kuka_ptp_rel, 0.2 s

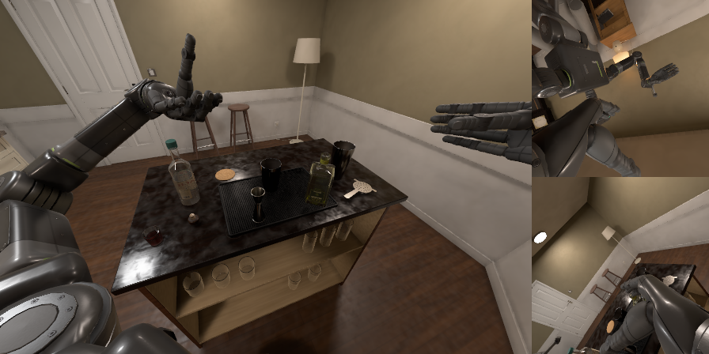R joints 68 45 -21 125 -106 69 -67, 420 -95 453, 13 98 -14, 98 -15 -13, 96, tips 15 -12 123, 21 106 124, 4 106 125, -13 107 122, -28 104 102. L joints 73 79 -48 97 10 83 -45, 329 277 504, 3 -69 72, 46 65 60, 96, tips 15 12 123, 21 -106 124, 4 -106 125, -13 -107 122, -28 -104 102. Torso joints 382. Camera 70 39 538, 72 34 -60, 43 -90 0

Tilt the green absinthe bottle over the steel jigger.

L: PTP_REL {A1 -1.68, A2 -8.15, A3 -0.73, A4 -2.12, A5 5.23, A6 2.37, A7 1.06}
